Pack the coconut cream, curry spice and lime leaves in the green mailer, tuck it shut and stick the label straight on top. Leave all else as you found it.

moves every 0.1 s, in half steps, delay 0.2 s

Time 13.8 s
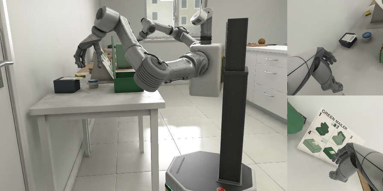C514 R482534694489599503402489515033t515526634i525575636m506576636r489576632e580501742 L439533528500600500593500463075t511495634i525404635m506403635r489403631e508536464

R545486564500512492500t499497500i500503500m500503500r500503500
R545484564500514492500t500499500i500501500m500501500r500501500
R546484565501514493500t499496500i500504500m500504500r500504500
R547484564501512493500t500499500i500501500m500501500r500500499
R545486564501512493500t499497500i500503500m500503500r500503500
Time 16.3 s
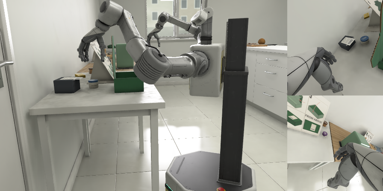C514 R522522751513599504414509551075t511505634i525596635m507597635r489597631e617501743 L444525532500600500593500463075t511495634i525404635m506403635r489403631e508529464

hold
hold
hold
hold
B496500500
B484501500
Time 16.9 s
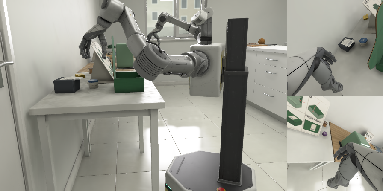C514 R521522751513599504414509551075t511505634i525596635m507597635r489597631e617501743 L445523533500600500593500463075t511495634i525404635m506403635r489403631e508526465

B469503500
B456504500
B448504500
B446504500
B451504500
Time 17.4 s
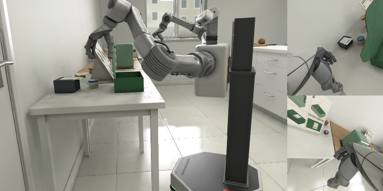C514 R532522746513599504414509551075t511505634i525597635m507597635r489597631e628501738 L455523528500600500593500463075t511495634i525404635m506403635r489403631e518526459

B463504500
B479502500
hold
R496504504499502499500
hold
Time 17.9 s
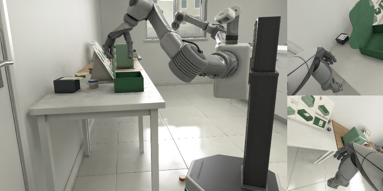C514 R552522735512599504414509551075t511505634i525596635m507597635r489597631e647501728 L475523518500600500593500463075t511495634i525404635m506403635r489403631e538526450

R505496497500500500500
hold
R504496498
hold
hold
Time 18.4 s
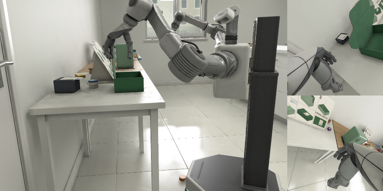C514 R552522736513599503415509551075t511505634i525597635m507597635r489597631e647501728 L475523518500600500593500463075t511495634i525404635m506403635r489403631e538526450

hold
hold
R503502500 L503502500
R501514499e497514500 L501514499e499514501
R501528499e496532502 L501530499e499530501
R501542499e497542500 L501544499e500544500
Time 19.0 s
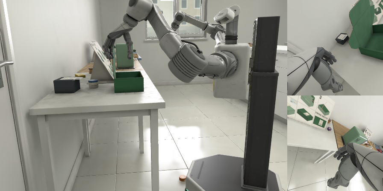C514 R551523736513599503415509551075t511505634i525597635m507597635r489597631e647502728 L475524518500600500593500463075t511495634i525404635m506403635r489403631e538527450

R501552501e500546500 L503552500e500550500
R503552500e500548500 L503552500e500552500
R501548499e499548501 L503548500e499548501
R501540499e496544502 L501540499e499542501
R501538499e496542502 L503538497e499540501
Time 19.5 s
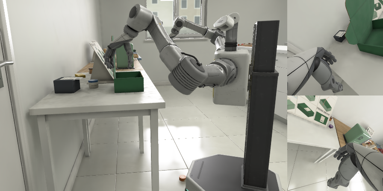C514 R551535736513599503415510551075t511505634i525597635m507597635r489597631e648511728 L475535518500600500593500463075t511495634i525404635m506403635r489403631e538537450

R501538499e497540500 L503538497e500540500
R501540499e497542500 L503540500e499542501
R503534500e494542500 L501534499e499536501
R503520500e493534502 L501520499e499524501
hold
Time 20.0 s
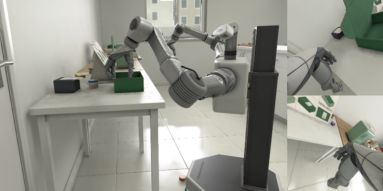C514 R551546736513599503415509551075t511505634i525597635m507597635r489597631e648523729 L475546518500600500593500463075t511495634i525404635m506403635r489403631e538549450

hold
L503500500
hold
hold
R482524487485508502500
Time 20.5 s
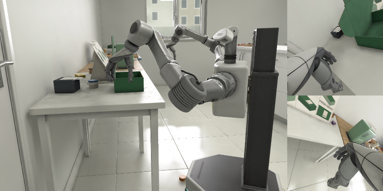C514 R551548736513599503415509551075t511505634i525597635m507597635r489597631e647527729 L475549518500600500593500463075t511495634i525404635m506403635r489403631e538552450

R465552474469520502500
R462576471456532498500
R467586473452542494500
R479590478451548489500
R486588482452552484500
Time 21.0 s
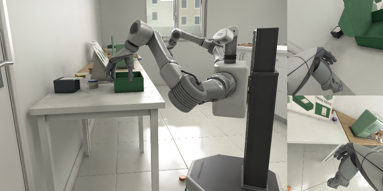C514 R545560730512597477424524561075t511505634i525597635m507597635r489597631e641530731 L474549518500600500593500463075t511495634i525404635m506403635r489403631e538552450

R491588486455554481500
R494588489458556481500e478524507
R497590492462556479500
R500590492465556476500
R499596489466558475500
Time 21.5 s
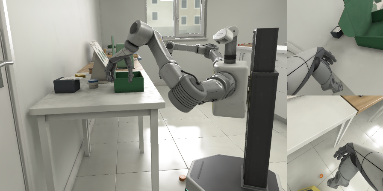C514 R541581725506579439461558571075t511505634i525597635m507597635r489597631e635536733 L475549518500600500593500463075t511495634i525404635m506403635r489403631e538552450

R498598487466558475500
R501600487466558475500
R502602486469560475500t500499500i500501500m500501500r500501500
R502602483470560473500e488538505
R502604480472560472500
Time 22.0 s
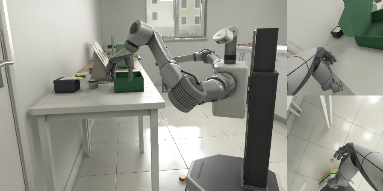C514 R539606721483557419513582555075t511505634i525597635m507597635r489597631e631546735 L475549518500600500593500463075t511495634i525404635m506403635r489403631e538552450

R503606479472560472500
R506606478473560473500
R506604478473560473500
R506602473473560473500
R504602471473560473500
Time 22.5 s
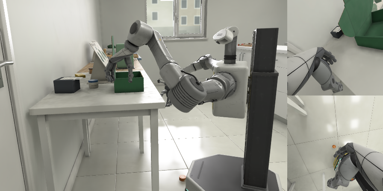C514 R538634716451544425555583513077t511504634i525597635m507598635r489598631e629558736 L474549518500600500593500463075t511495634i525404635m506403635r489403631e538552450

R504600471473560473500
R505596470472560472500e500556494
R507594471472560472500e501556493
R510590471473558470500e502560491
R511588470471558469500e504560490
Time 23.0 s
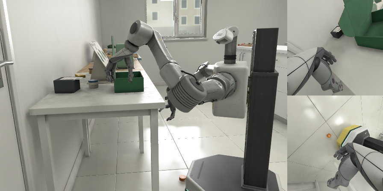C514 R538661710426543448566562458077t511504634i525597635m507598635r489598631e628573735 L475549518500600500593500463075t511495634i525404635m506403635r489403631e538552450

R510586471470558470500e506560487
R510586471471558469500
R510584468473558470500
R508582467473558470500
R508584467473558470500
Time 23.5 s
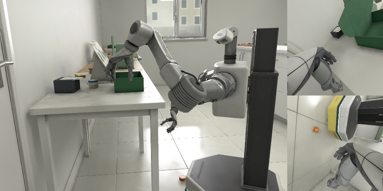C514 R541688702421558479541524412077t511504634i525597635m507598635r489598631e630593731 L475549518500600500593500463075t511495634i525404635m506403635r489403631e538552450

R507586466473560470500
R509586463476560470500
R513586458477560469500
R516588455479560470500
R519588452481558470500
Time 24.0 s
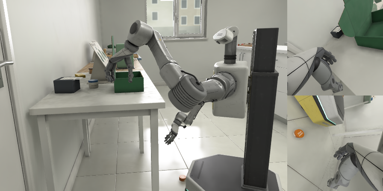C514 R543710695434575500496497400077t511504634i525597635m507598635r489598631e633608725 L475549518500600500593500463075t511495634i525404635m506403635r489403631e538552450

R524586449483556468500
R530582449483554468500
R540576447486548468500
R550570448486544468500
R558562447484540470500
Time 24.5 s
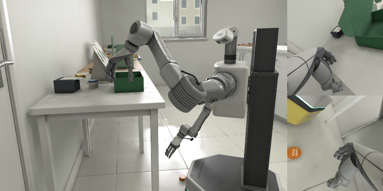C514 R552737682467594511440489421077t511504634i525597635m507598635r489598631e642631708 L475549518500600500593500463075t511495634i525404635m506403635r489403631e538552450

R564556450483536471500
R561546456484530475500
R553538462486524480500
R531522477492514488500
R511506491
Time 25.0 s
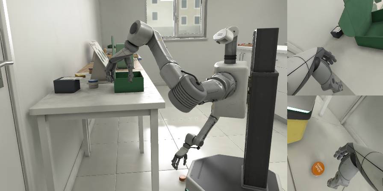C514 R567752669494600503417497444077t511504634i525597635m507598635r489598631e649640697 L475549518500600500593500463075t511495634i525404635m506403635r489403631e538552450

hold
hold
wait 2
R499500501
R497500503
hold
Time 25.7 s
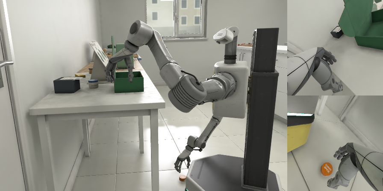C514 R572754666500600500414500449077t511504634i525597635m507598635r489598631e651642695 L474549518500600500593500463075t511495634i525404635m506403635r489403631e538552450

hold
hold
R493526493t500501500i500499500m500499500r500499500
R487554488t500503500i500498500m500498500r500498500
R488564489t500504500i500499500m500499500r500497500
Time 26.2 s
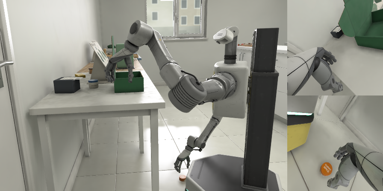C514 R571757666500600500414500449077t511504634i525597635m507598635r489598631e649643694 L475549518500600500593500463075t511495634i525404635m506403635r489403631e538552450

R494558495t500509500i500496500m500498499r500496500
R500552497t500502500i500497500m500497500r500498500
R500544500t500505500m500498500r500498500
R500526500t500498500i500499500m500498500
hold
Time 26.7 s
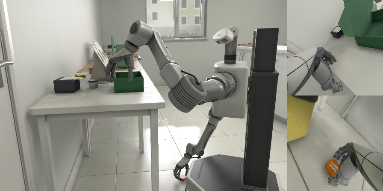C514 R570772664500600500414500449067t512511634i525593635m507594635r489594631e637649685 L474549518500600500593500463075t511495634i525404635m506403635r489403631e538552450

Rm500499500
Rt500502500i500498500m500499500r500498500
Rt501506500i500495500m500495500r500495500
Rt502510500i500492500m500492500r500492500
Rt502511500i500490500m500490500r500490500
Rt502510500i500489500m500489500r500489500
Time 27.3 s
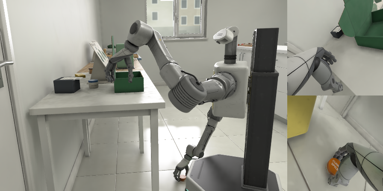C514 R569773664500600500414500449063t512512634i525591635m506592635r489591631e636649684 L474549518500600500593500463075t511495634i525404635m506403635r489403631e538552450

Rt500500501i500497500m500497500r500495500
Rt500508499i499496499m500500499
R501500501t501519496i499492498m500499499
Rt502527494i499488498m500496499
Rt501523495i499486498m500494499
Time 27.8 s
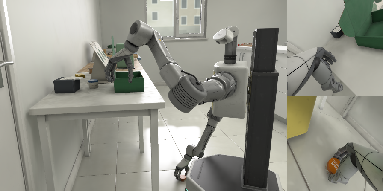C514 R569773664500600500414500449049t513518634i525583636m506583635r489580631e636649684 L474549518500600500593500463075t511495634i525404635m506403635r489403631e538552450

Rt502524494i498482497m500490498r500497500
Rt501523494
Rt501524494
R500494500t501524494
R500474500t501524494m500492498
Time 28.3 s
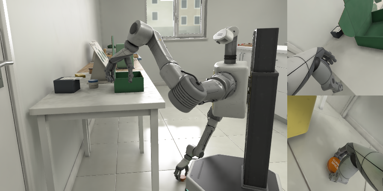C514 R569773664500600500414500449046t514521634i525584635m506583635r489578631e636649684 L474549518500600500593500463075t511495634i525404635m506403635r489403631e538552450

R501452499t501525494
R500442500t501525494
R500446500t501525494
R499464501t501525494
Rt501525494
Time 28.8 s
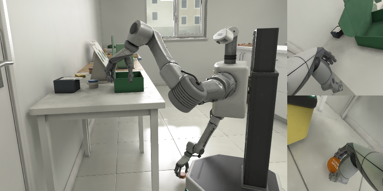C514 R569765664500600500414500449046t514521634i525584635m506583635r489577631e643647689 L475549518500600500593500463075t511495634i525404635m506403635r489403631e538552450

Rt501525494
Rt501525494
R500498500t501525494
R500492500t501525494 L503492500
R500482500t501525494e501484499 L503480500e500482500
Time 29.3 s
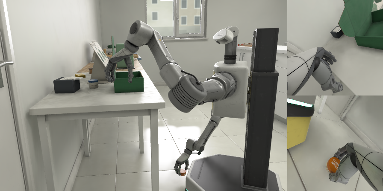C514 R569760664500600500414500449046t514521634i525584635m506583635r489577631e646645691 L474549518500600500593500463075t511495634i525404635m506403635r489403631e538552450

R500470500t501525494e498470496 L503468500e500468500
R500458500t501525494e497458497 L503456500e500458500
R500448500t501525494e502454504 L501448501e499452501
R500446500t501525494e504454504 L501444501e499448501
R500450500t501525494e503456503 L503448500e499452501
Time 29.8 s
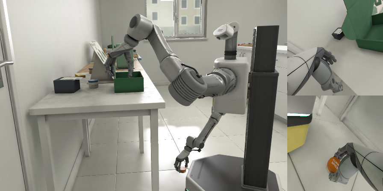C514 R569751665500600500414500449046t514521634i525584635m506583635r489577631e647637691 L474540518500600500593500463075t511495634i525404635m506403635r489403631e538543450

R501454499t501525494e500456503 L503454500e500456500
R501460499t501525494e497458500 L503460500e500460500
R500460500t501525494e497460500 L503458500e500460500
R500460500t501525494e499460499 L501458501e499462501
R500458500t501525494e499458499 L501458501e499460501
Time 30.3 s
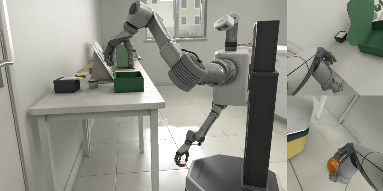C514 R569741664500600500414500449046t514521634i525584635m506583635r489577631e647627692 L475530518500600500593500463075t511495634i525404635m506403635r489403631e538533450

R500454500t501525494e500456500 L503456500e500456500
R500454500t500525494e499456501 L503454500e500456500
R500456500t500525494e499458501 L504454501e499456501
R500460500t500525494e497460500 L504458501e499460501
R500460500t500525494e497460500 L503458500e499462501
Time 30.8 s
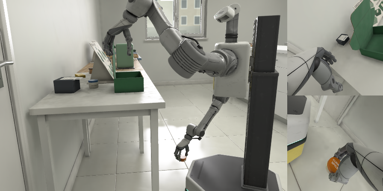C514 R569728664500600500414500449046t514521634i525584635m506583635r489577631e647614692 L474517518500600500593500463075t511495634i525404635m506403635r489403631e538520450

R501460499t500525494e497460500 L503458500e499460501
R501462499t500525494e496460499 L501462501e500462500
R501470501t500525494e491462495 L501470501e499470499
R501482501t500525494e491476495 L503482500e499482499
Rt500525494e496492499
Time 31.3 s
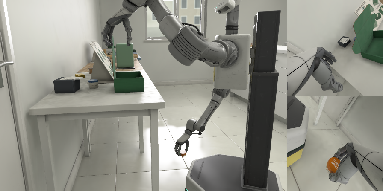C514 R569719664500600500414500449046t514521634i525584635m506583635r489577631e647606692 L474508518500600500593500463075t511495634i525404635m506403635r489403631e538511450

R500498500t500525494
Rt500525494
Rt500525494
Rt500525494
Rt500525494 B503500500
Rt500525494 B513499502
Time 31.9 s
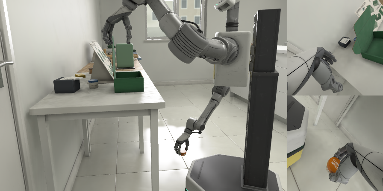C514 R569718664500600500414500449046t514521634i525584635m506583635r489577631e646603691 L474507518500600500593500463075t511495634i525404635m506403635r489403631e538509450

Rt500525494 B529497505
Rt500525494 B542495507
Rt500525494 B551494507
Rt500525494 B553495508
Rt500525494 B549495508
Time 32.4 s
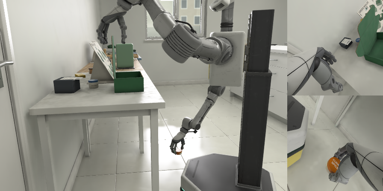C514 R559718669500600500414500448046t514521634i525584635m506583635r489577631e635603696 L466507521500600500593500464075t511495634i525404635m506403635r489403631e530509454

Rt500525494 B539496506
Rt499524494 B525497503
Rt499524494
Rt499525494
Rt499525494
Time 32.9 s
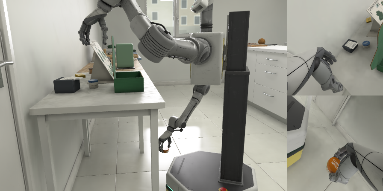C514 R536718678500600500416500446046t514521634i525584635m506583635r489577631e612603707 L446507528501600500594499466075t511495634i525404635m506403635r489403631e512509462

Rt499525494
Rt499525494
Rt499525494
Rt499525494
Rt499525494
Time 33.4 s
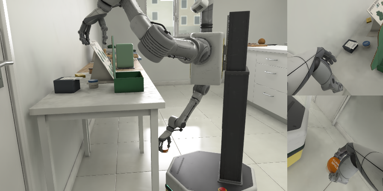C514 R536718677500600500416500446046t514521634i525584635m506583635r489577631e612603707 L447507528500600500594500466075t511495634i525404635m506403635r489403631e512509462

Rt499525494
Rt499525494
Rt499525494
R499474513t499525494
R497442530500502500500t499525494
R497416543t499525494
